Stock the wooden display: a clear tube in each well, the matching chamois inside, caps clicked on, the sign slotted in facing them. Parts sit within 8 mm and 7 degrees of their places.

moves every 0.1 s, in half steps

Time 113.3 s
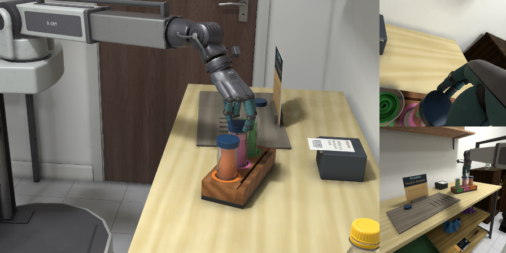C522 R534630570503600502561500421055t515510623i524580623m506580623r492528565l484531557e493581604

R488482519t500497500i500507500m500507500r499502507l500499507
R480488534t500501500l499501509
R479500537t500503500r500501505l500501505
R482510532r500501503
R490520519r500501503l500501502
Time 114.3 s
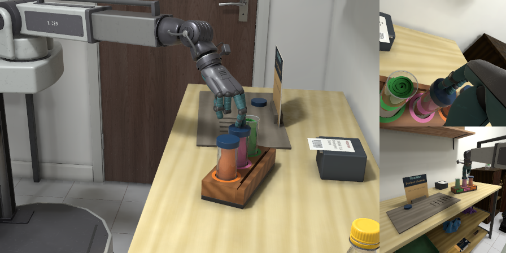C522 R529630578505600498561496421063t515509622i524587623m506586621r492531578l482532569e487583612

R502528499m501500502
Ri499500500
R502524499t500497500i499502500m501503503
R502506499t500494500i499507499m501507503
R503482503t500494500i500508499m501509503
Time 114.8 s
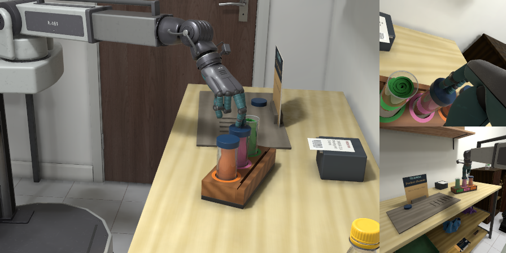C522 R529630578504600499561497421070t515505622i523590623m506590623r492532578l482532570e487582613

R511458530m501509502
R519440565504504501500i500501500m500503500
R526448599503510501500i500499500m500499499
R532466616501514502500
R535482623501516502500m500498499
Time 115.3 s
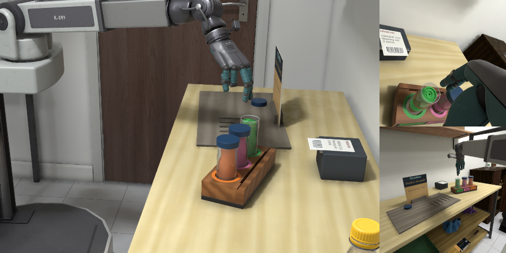C522 R535618600503600501555499416076t515502622i523593622m507594624r492532578l482532570e492572629

R536490625502518499500
R536498627502520499500
R536504627501520502500
R536510625501518502500
R535516623502518499500
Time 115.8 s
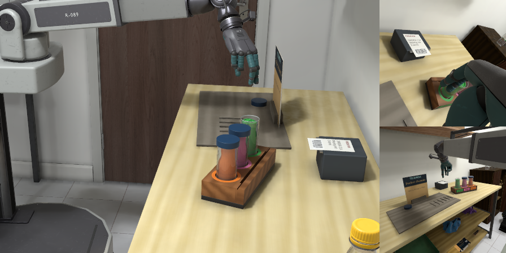C522 R544619634503600500539499408076t515502622i523593622m507593623r492532578l482532570e503572661

R535520623502518499500
R535522623501518502500
R534526622501520502500
R534532622503520501500
R534536620503518501500
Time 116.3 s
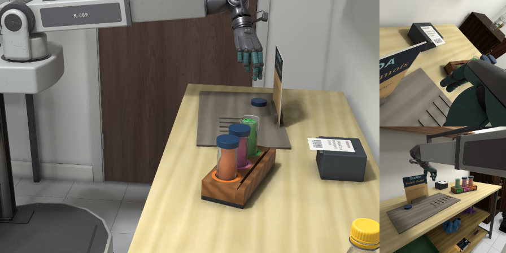C522 R553626667503600500521499402076t515502622i523593622m507593623r492532578l482532570e515577691

R534540620502518499500
R533546618502518499500
R533550613501518502500
R532556610501518502500
R530558604502516499500
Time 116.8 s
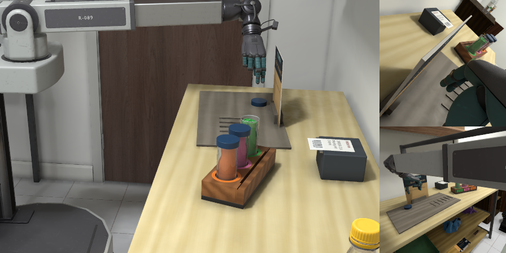C522 R561639698503600499504499400076t515502622i523593622m507593623r492532578l482532570e529588719

R524558587502510499500
R519554565503506501500
R512546540
R506534517
R501518504
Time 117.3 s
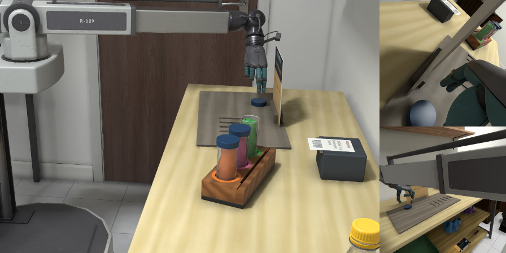C522 R564651711502600500500500400076t515502622i523593622m507593623r492532578l482532570e535599733

hold
hold
R501500497
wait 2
R499498496
hold
R501500496
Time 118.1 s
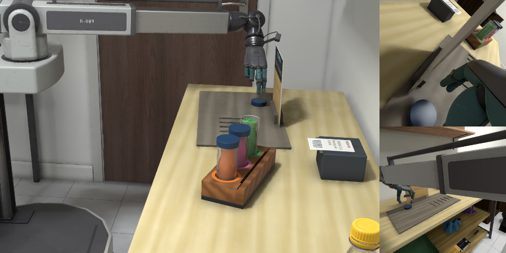C522 R564651711502600500500500400076t515502622i523593622m507593623r492532578l482532570e535599733

hold
hold
R499500498
R499508498t500503500i500491501m500497500
R499524498t500504500i500489501m500496500
R502538499t500504500m500495500
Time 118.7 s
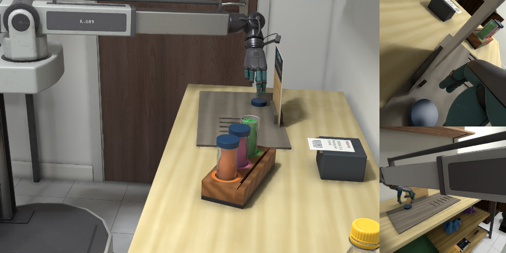C522 R564654711502600500500500400069t515504622i523586623m507591623r492532578l482532570e535601732

R502544499t500503500i500494500m500495500
R502544499t500503500i500495500m500495500
R501536497t500503500i500495500m500495500
R501524497t500504500i500495500m500495500
Rt500504500i500495500m500495500
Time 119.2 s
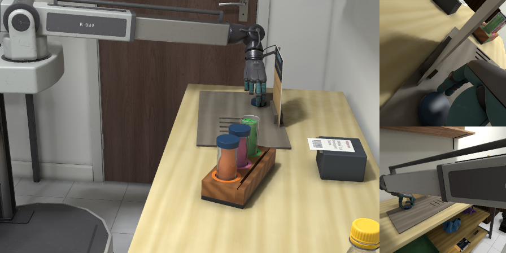C522 R565664711502600500500500400056t515509622i523577623m507583623r492532578l482532570e535610733

R499502498t500505500i500495500m500495500
Rt500499500i500501500m500494500
Ri500501500m500494500
R502500499m500494500
Rt500506499i500497500m500498499
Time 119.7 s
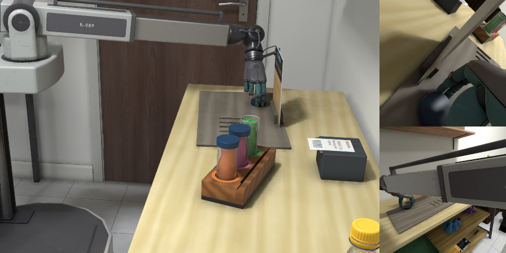C522 R565664711502600500500500400053t516509622i524577623m507576623r492532578l482532570e535610733

Rt500514498i500494499m500497498r500499497l500499498
Rt500521497i499491499m499493498r500499496l501499496
Rt500519497i499490499m499489498r500499496
Ri499489499m499488497r500499496l502500496
Rr500499496l501500496
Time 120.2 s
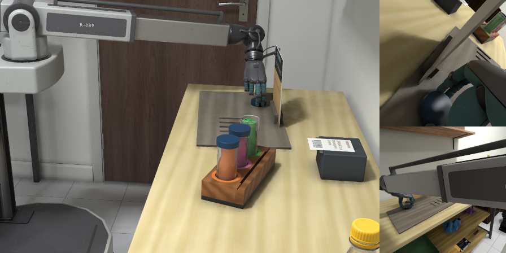C522 R565664711502600500500500400049t515513622i524576623m506577623r492530574l483531566e535610733

Rm500489497r500499496
Rr500499496l501499496
Rr500499496l501500496
hold
Rr500499496l500500497
hold
Rr500500496
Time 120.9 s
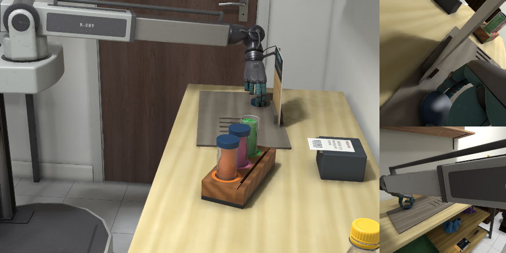C522 R565664711502600500500500400049t515512623i524576623m506576623r492528566l483531557e535610733

hold
hold
R499474498r500500497
R498446494
R497414484501496496500
R494392470502490493500
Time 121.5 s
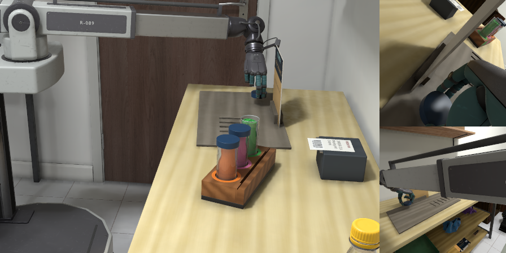C522 R564654709504600500502500400049t515512623i524576623m506576623r492528564l483531557e534601731

R488384449502486493500
R484388429503482490500
R481400411502480489500
R479412397502480489500
R477428385502480489500
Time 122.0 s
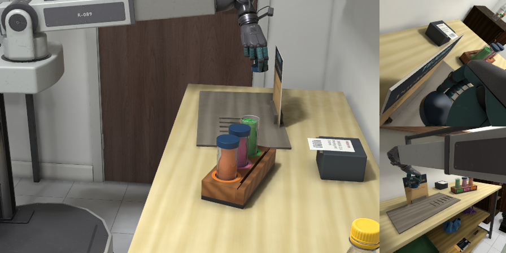C522 R561625690512599504518502402049t515512623i524576623m506576623r492528564l483531557e521577712

R474440378502480489500
R475452373502482489500
R473462370502482489500
R473472368502482489500
R474480367502480489500
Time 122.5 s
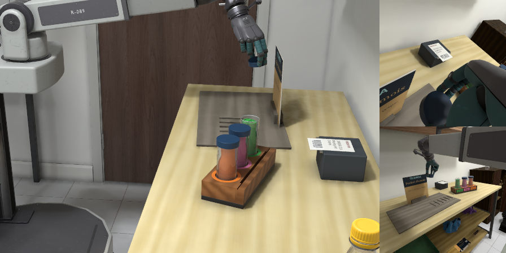C522 R554613657521597510535502407049t515512623i524576623m506576623r492528564l483531557e506568679

R474486365502480489500
R473492363502482489500
R474498365501486491500
R474504365500490494500
R474510367
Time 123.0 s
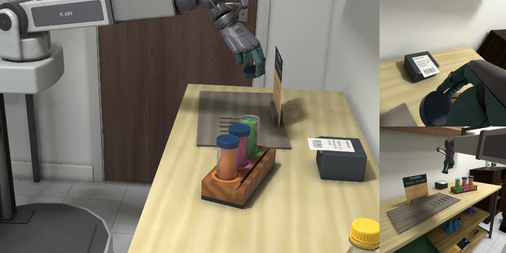C522 R547611621527595516550501413049t515512623i524576623m506576623r492528564l483531557e494568645

R474516367
R475524369499500498500
R475530375
R479536393
R485540414
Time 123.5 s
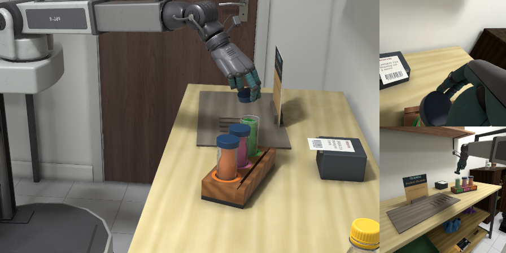C522 R541618587528595517550501414049t515512623i524576623m506576623r492528564l483531557e489574615

R490538446
R495532474
R500518494
R502506499
hold
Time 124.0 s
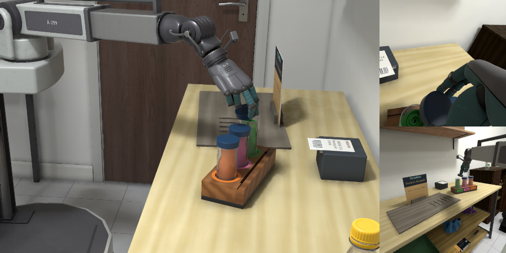C522 R539625580528595516550500413049t515512623i524576623m506576623r492528564l483531557e488580608

Rt502519496i498490499m500490498
hold
hold
R501500504
hold
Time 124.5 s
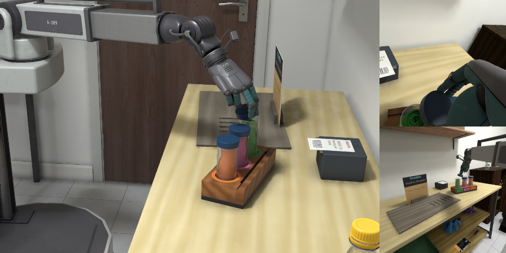C522 R539625580528595516550500413049t516513622i523577623m506577623r492528564l483531557e488580609

Rt500517496
hold
hold
R500506513
R502512523498500501500
R500512525
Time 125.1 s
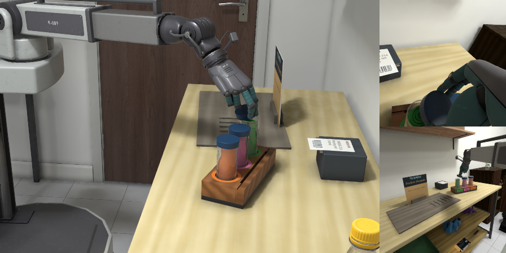C522 R539626583528595516550500413049t516513622i523577623m506577623r492528564l483531557e488581611

R501512521
R505514513
R509514507t499517496
R513510506
R516504509499500503500
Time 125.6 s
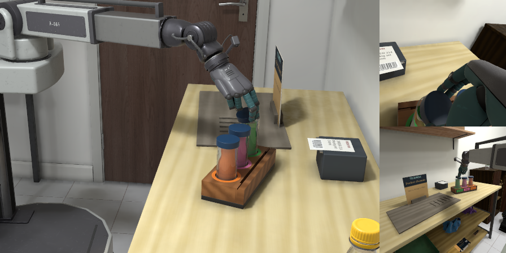C522 R541629586528595515550499413048t515513622i523577623m506577623r492528564l483531557e489583614

R516502509498500505500
R515502507495500510500
R513504506490500519500
R511504507484500527500
R511506507483500529500
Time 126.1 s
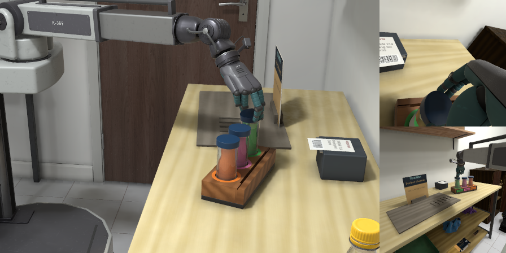C522 R544630588512599506550499413048t515514622i523577623m506577623r492528564l483531557e497582618

R508506504484500527500
R503506501491500516500
R497506499496500508500
hold
R500500500500500500500
hold
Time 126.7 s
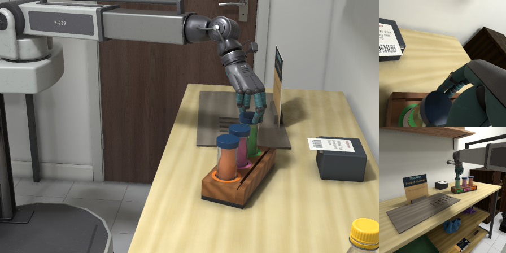C522 R543631587502600501550500413048t515514622i523577623m506577623r492528564l483531557e503582621

hold
R501502502t500513498i499491499m500491498
R499504503t500504500i500497500m500497500r500500499
R499504503t500499500i500501500m500501500r500500499l500500499
R501500502r499500500l500500499
R501496502i500501500m500501500r499500500l500500501
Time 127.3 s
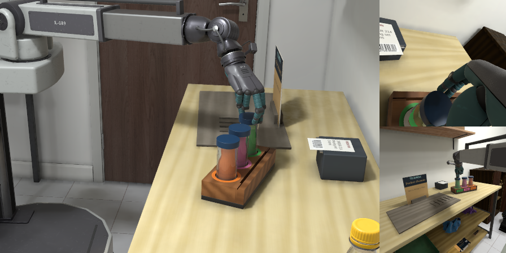C522 R543632588502600501550499413052t514512623i523578623m506579624r492528564l483531556e503583622

R501490502t500499500i500501500m500501500r500500501l500500501
R501484502t500497500i500503500m500503500r501500500
R498478505t500494499i500508499m500508499r500500503l500500502
R490482520i500507499r499501506l500500508
R484488538t500499500i500505500m500504500l500499508
